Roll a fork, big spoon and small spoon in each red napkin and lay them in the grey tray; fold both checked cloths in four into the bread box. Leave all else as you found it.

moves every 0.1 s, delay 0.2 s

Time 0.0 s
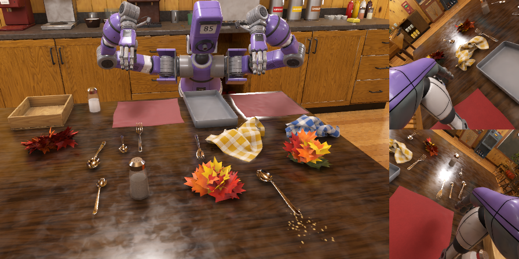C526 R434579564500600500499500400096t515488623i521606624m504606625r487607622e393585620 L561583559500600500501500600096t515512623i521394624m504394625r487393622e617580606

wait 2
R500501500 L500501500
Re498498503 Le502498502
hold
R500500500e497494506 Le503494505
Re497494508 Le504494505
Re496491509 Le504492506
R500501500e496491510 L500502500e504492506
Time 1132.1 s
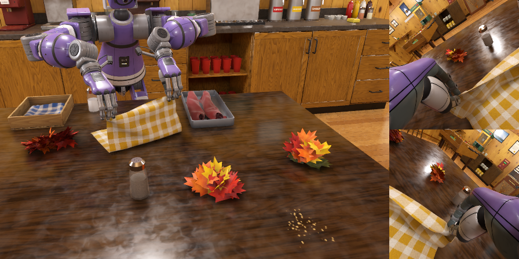C526 R431597471508599487557485419000t515547621i522554624m504556624r487553622e351557539 L476594503506599487458515590000t516455622i522442626m504445624r488448622e510544591

R494507509502500502500e492498502 L493509510502500501500
R493508509502500502500 L492510511502500501500
R494507509502500501500 L493509510502500501500e500500500
R494508509502500501500 L493509510502500501500
R494508508502500501500 L493509509502500501500
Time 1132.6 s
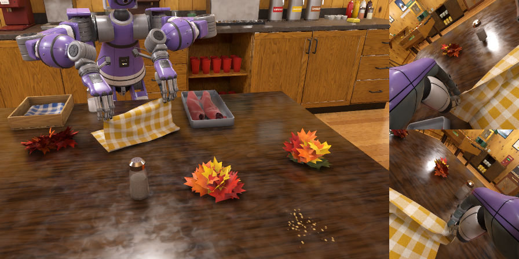C526 R427600476506599490557489419000t515547621i522554624m504556624r487553622e346557541 L471598509504599490458511590000t516455622i522442626m504445624r488448622e511546592

R494509508503500501500 L493511510503500501500
R494510508503500502500 L493510510
R494510508502500502500 L493511509502500501500
R494509509502500502500 L494511509503500501500
R494509508502500501500 L493511509503500501500
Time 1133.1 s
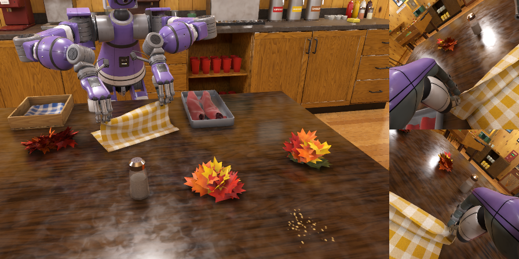C526 R423605481504600495557493418000t515547621i522554624m504556624r487553622e343559542 L468603514503600494458507590000t516455622i522442626m504445624r488448622e511547592

R494509508502500501500 L493510509502500501500
R494510508502500502500 L493510509502500501500
R495509508503500502500 L494511509503500501500
R495509508503500502500 L494511509503500501500e499501499
R495509507 L494510508502500501500
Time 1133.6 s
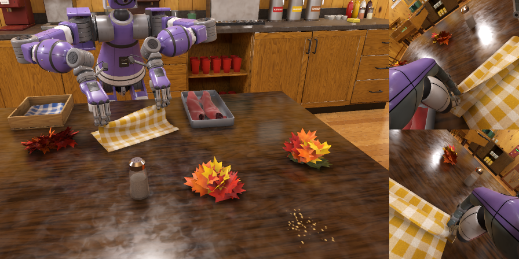C526 R420610486501600498557498418000t515547621i522554624m504556624r487553622e340560543 L464609519501600498458502591000t516455622i522442626m504445624r488448622e511550592

R494509507502500501500 L494509508502500501500
R495508507502500502500 L494509508503500501500
R496507506502500502500 L495508507503500501500
R496507506502500501500 L496508506502500501500
R497505504 L497506505501500501500
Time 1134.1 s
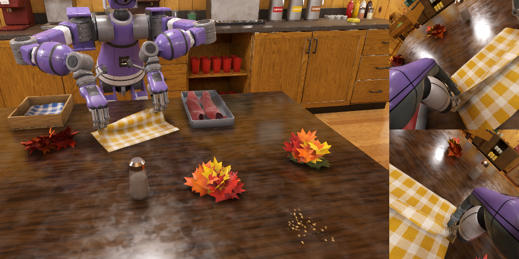C526 R417614490498600502557503418000t515547621i522554624m504556624r487553622e338562544 L461614524499600502458497591000t516455622i522442626m504445624r488448622e510552591

R498503502501500501500 L498503503501500501500
R499501501
hold
hold
hold
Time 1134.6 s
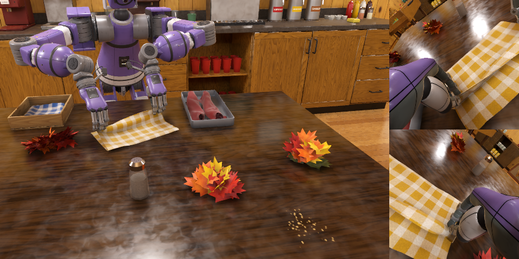C526 R416617492497600504557506418000t515547621i522554624m504556624r487553622e337562544 L459616526498600505458494591000t516455622i522442626m504445624r488448622e510553591

R500501501 L499501501
R498503503501500500500 L498503503501500500500
R496506505 L496506506502500501500
R494508507502500501500 L494508508503500501500
R494509508502500502500 L493509509503500501500
R494508508502500502500e497498501 L493509509503500502500
R496507507502500501500 L495507508
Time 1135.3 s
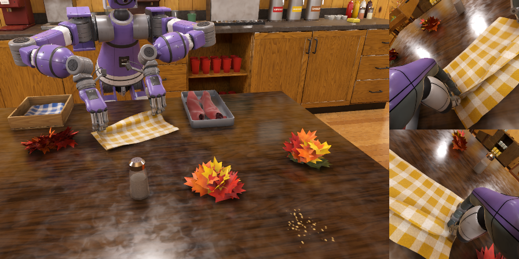C526 R415619494496600506557507418000t515547621i522554624m504556624r487553622e335563545 L458619529497600507458492590000t516455622i522442626m504445624r488448622e510554591

R497504504 L497504505502500501500
hold
hold
L500501500
hold
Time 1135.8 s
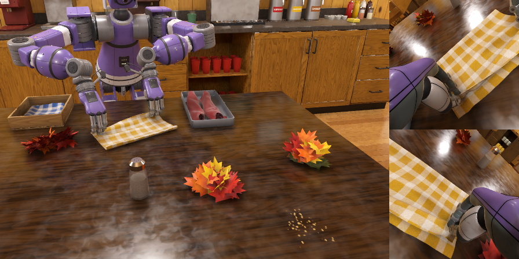C526 R413622497494599508557510418000t515547621i522554624m504556624r487553622e334563546 L456622532495599511458488590000t516455622i522442626m504445624r488448622e510556591

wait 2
Rt502509496i499493497m500497499r500501500 Lt501488495i499511496m500502499r500499500
Rt501498500i499500499m500502500r500506500 Lt500499499i499504498m500497500r500493500
Rt500486503i500508501m500507501r500511500 Lt499512501i499496499m500491501r500493499
Rt500482503i500510501m500509501r500511500 Lt499516502i499493500m500490501r500489500
Rt500483503i500510502m500508501r500508500 Lt499516502i500492500r500491500
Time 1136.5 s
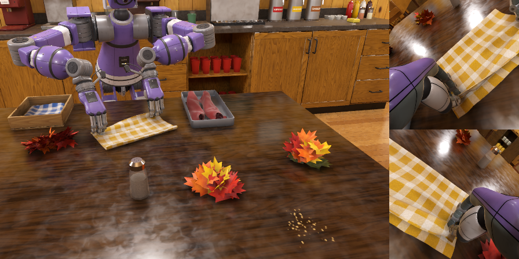C526 R413622497494599508557510418000t515547621i521555624m504556624r487554622e334563546 L456622532495599511458487590000t516456622i522442626m504444624r488447622e510556591

Rt500491501i500505501m500504501 Lt500508502i500495501
Rt500497500m500501500 Lt500502500i500499500
hold
Lt500499500
hold
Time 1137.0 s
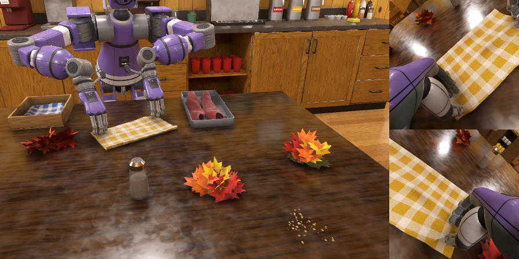C526 R413622497494599508557510418022t515528624i521566626m504565625r487566622e334563546 L456622532495599511458487590022t515472625i521435625m504435625r488434621e510556591

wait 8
R500498501t500498500i500502500m500502500r500502500 L499499501t500502500i500498500m500498500r500498500
R499496502 L498497503
R498492502 L496495506
R498489503 L495493508499500500500
R498484504499500500500 L494488508498500499500e501489500
R497479505498500499500t500497500i500502500m500502500r500502500 L495481507498500499500t500503500i500498500m500498500r500498500e499486499
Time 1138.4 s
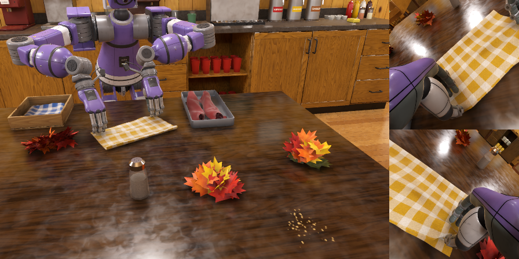C526 R412619497494599508557510418026t515527624i521567626m504567625r487568622e333562546 L454620534495599511458488590026t515473625i521433625m504433625r488432621e510556591

R496475505497499498500 L496474506497500498500r500497500
R496473505496500497500m500502500r500502500 L497470504495500497500i500498500m500498500
R496474506496500497500 L498471503495500497500
R497478505497500498500 L499475502496500498500
R498484503498500499500 L500481501497500499500
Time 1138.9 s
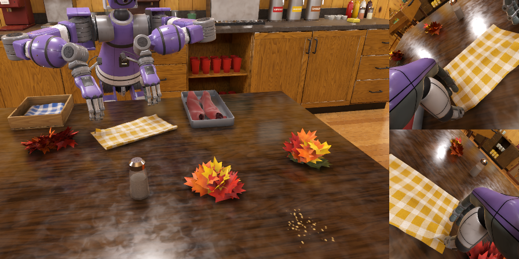C526 R410608500498600503557504418030t515524624i521569626m504569625r487570622e329558548 L452608536498600504458495591031t515476625i521431625m504431625r487430621e510550591

R499490501499500499500 L500488500498500499500
hold
R500499500
R500500500 L500500500
hold
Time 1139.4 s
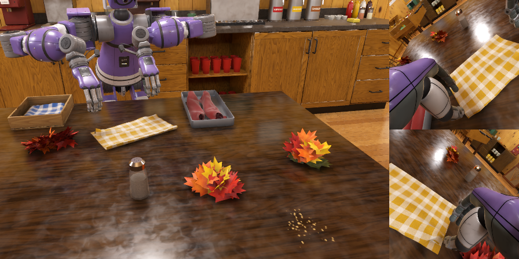C526 R410601501500600500557500418031t515524624i521569626m504570625r487570622e326556549 L452601537500600500458500591031t515476625i521430625m504430625r487429621e510546592

L500500500500501500500
R503500502500501500500 L503500498500502500500
R507500504499503499500 L508499496499503500500e507497507
R514499508499505499500 L514499494499506501500e511497512
R520499512500507499500e514498492 L520499491499509501500
R526499515500509499500e521497489 L526500488499512501500
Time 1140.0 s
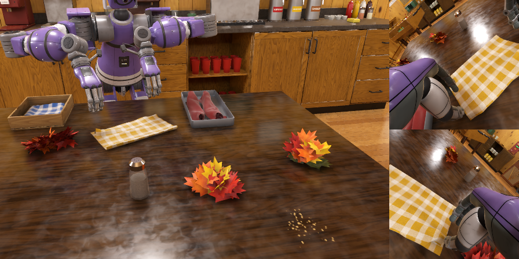C526 R412601502501600500555499416031t515524624i521569626m504570625r487570622e326556549 L454601535500600499461500592031t515476625i521430625m504430625r487429621e512545593

R529499516499511498500 L530499486498514501500
R530500517499512498500 L531499486498514501500
R530499518499512498500 L531499486498514502500
R530499518499511498500 L531499485498514502500
R529499517499511498500 L530499486498514501500
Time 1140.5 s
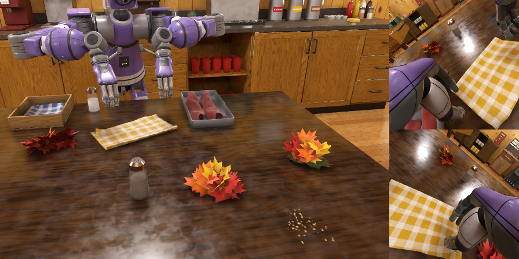C526 R426601510503600498538497408031t515524624i521569626m504570625r487570622e338556543 L468601529498600498483502599031t515476625i521430625m504430625r487429621e521546604

R527499515500510499500e534498492 L527499487498513501500
R522499512500508499500 L522499489498511501500
R516499510499506499500 L517499492499508501500
R510500507499504499500 L511499495499505500500
R504500503500502500500 L505499497
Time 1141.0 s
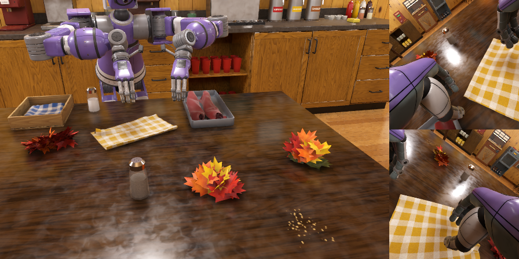C526 R440600518506600496521495402031t515524624i521569626m504570625r487570622e355557539 L482600522495600496506505600031t515476625i521430625m504430625r487429621e526549612

L502500499
Le500495501
hold
hold
hold
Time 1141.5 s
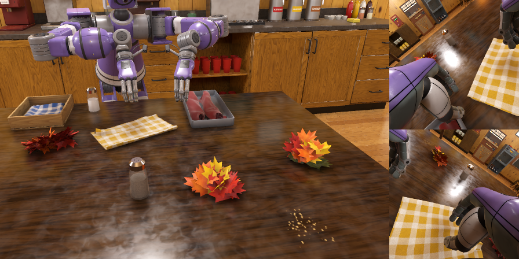C526 R442600519506600496518495402031t515524624i521569626m504570625r487570622e358557538 L484600521495600495509505599031t515476625i521430625m504430625r487429621e527548613

hold
B500501499
B500504496
R501500500 B500508492
B500512487
R501500500 B500516482
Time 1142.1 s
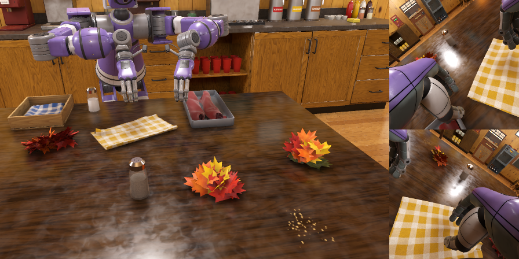C526 R441600519506600496518495402031t515524624i521569626m504570625r487570622e358557539 L484600521495600495509505599031t515476625i521430625m504430625r487429621e527548612

B500519478
B499523475
B499526472
B500529468
B500532464
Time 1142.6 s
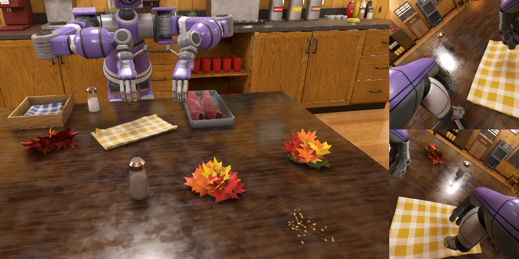C526 R441600519506600495511495401031t515524624i521569626m504570625r487570622e359557545 L483600518494600496516505599031t515476625i521430625m504430625r487429621e532548607

B500534462
B500536460
B500537459
B500538458
B500539457
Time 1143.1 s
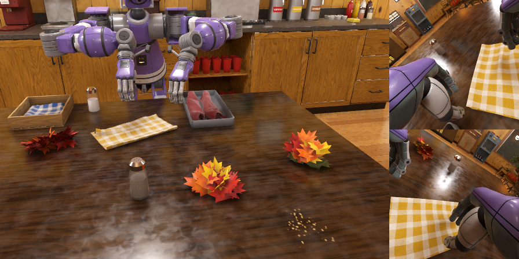C526 R439600521505600495498495400031t515524624i521569626m504570625r487570622e361557557 L481600515494600496529505596031t515476625i521430625m504430625r487429621e541548596

B500539457
B500539457
B500539456
B500538458
B500536460
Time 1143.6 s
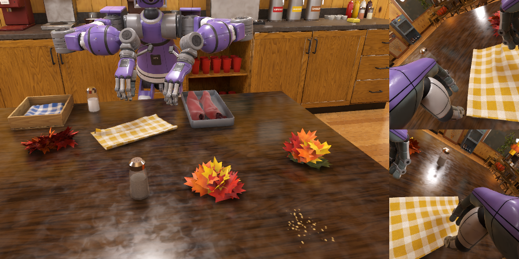C526 R437600524504600494482495402031t515524624i521569626m504570625r487570622e366557572 L478600510493600498544505590031t515476625i521430625m504430625r487429621e550548581

B500535462
B499532464
B499530467
B500527471
B500522476
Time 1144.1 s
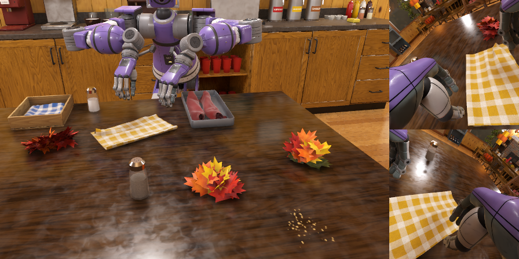C526 R436600526503600493468495405031t515524624i521569626m504570625r487570622e373557584 L474600507493600499556505583031t515476625i521430625m504430625r487429621e556548567

B500519479
B499515483
B499512487
B500507492
B500503496
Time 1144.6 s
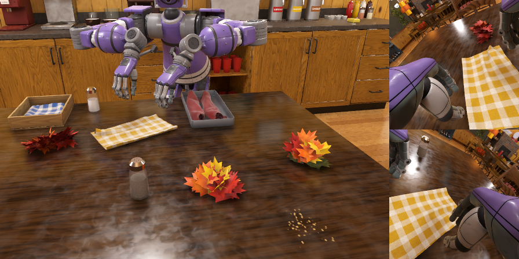C526 R436600528502600493460495409031t515524624i521569626m504570625r487570622e378557591 L472600505493600499563505577031t515476625i521430625m504430625r487429621e559548557

hold
hold
hold
hold
R502501500500501500500 L500501500500502500500
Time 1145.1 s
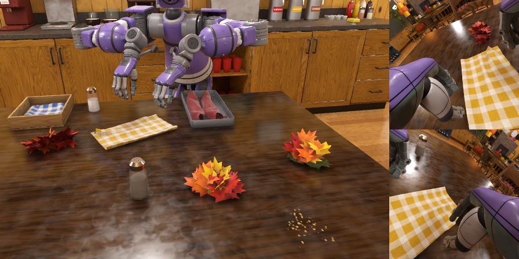C526 R435600528502600493458495409031t515524624i521569626m504570625r487570622e379557592 L471600505493600499564505576031t515476625i521430625m504430625r487429621e559548556

R505502501500502500500 L501502500500503500500
R510505502500504500500 L502504499500506500500
R514506502499506499500 L503506499501509501500
R517508502499507499500 L503508499501512501500
R519509503499508499500 L503509499500513501500
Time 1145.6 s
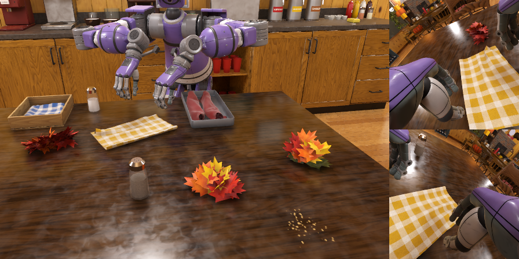C526 R438601528502600493456495410031t515524624i521569626m504570625r487570622e381558590 L472601505493600500568505573031t515476625i521430625m504430625r487429621e559548556

R521510504500508500500 L503510499500514501500
R521510503500508500500 L504510499501514501500
R521509503499508499500 L504509499501514501500
R520509503499508499500e522505489 L503509499501514501500
R518508503499508499500e521502490 L503508500500513501500
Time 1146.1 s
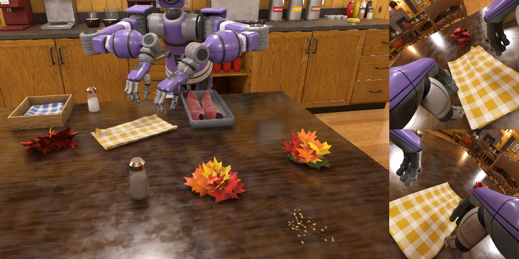C526 R448606530502600491443494418031t515524624i521569626m504570625r487570622e391562584 L474606505491600503583506555031t515476625i521430625m504430625r487429621e560553556

R515507502500507500500e518498492 L503508500500511500500
R512505502500504500500e514496494 L502505499500508500500
R507503501500502500500e508494496 L501503499501505500500
R503502501500501500500 L500502500
hold
